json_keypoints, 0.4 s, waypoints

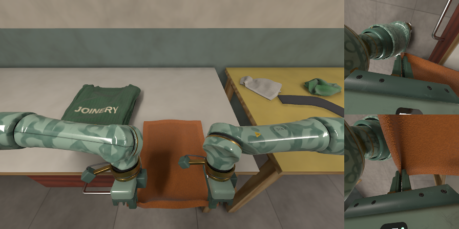R 294 -113 834, -32 0 -95, 95 0 -32, 4. L 294 110 835, -32 0 -95, 95 2 -32, 4. Base. Head 0 45. Camera 179 0 1301, 71 0 -71, 0 -100 0
{"right": {"points": [332.4, -113.1, 947.7, 283.0, -113.0, 837.7, 305.9, -113.0, 830.0]}, "left": {"points": [332.2, 110.5, 948.6, 305.3, 110.1, 831.0, 282.4, 109.7, 838.8]}, "base": [0.0, 0.0, 0.000], "head": [-0.001, 0.785]}

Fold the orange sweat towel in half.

{"right": {"points": [319.6, -113.0, 946.5, 268.4, -112.9, 837.5, 287.2, -113.0, 830.5]}, "left": {"points": [319.5, 110.0, 947.2, 287.4, 109.6, 831.0, 267.4, 109.2, 838.5]}, "base": [0.0, 0.1, 0.000], "head": [-0.001, 0.788]}
